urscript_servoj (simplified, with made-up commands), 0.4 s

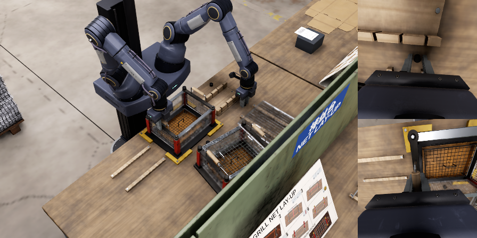R joints -15 17 -14 119 -22 48 17, 378 -218 142, 0 0 -100, -1 100 0, 15. L joints -11 49 -25 96 -3 37 -3, 495 241 14, 0 0 -100, 0 100 0, 26. Torso joints 531. Base. Camera 1244 -926 1430, -48 46 -75, 71 70 -4
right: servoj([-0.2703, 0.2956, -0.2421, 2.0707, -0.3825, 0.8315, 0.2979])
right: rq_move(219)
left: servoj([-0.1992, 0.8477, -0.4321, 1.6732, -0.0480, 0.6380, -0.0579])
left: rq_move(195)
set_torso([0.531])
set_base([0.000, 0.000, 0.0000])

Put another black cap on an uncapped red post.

right: servoj([-0.2694, 0.2980, -0.2425, 2.0734, -0.3823, 0.8270, 0.2986])
right: rq_move(184)
left: servoj([-0.1975, 0.8490, -0.4324, 1.6718, -0.0469, 0.6378, -0.0567])
left: rq_move(255)
set_base([0.000, 0.000, 0.0001])
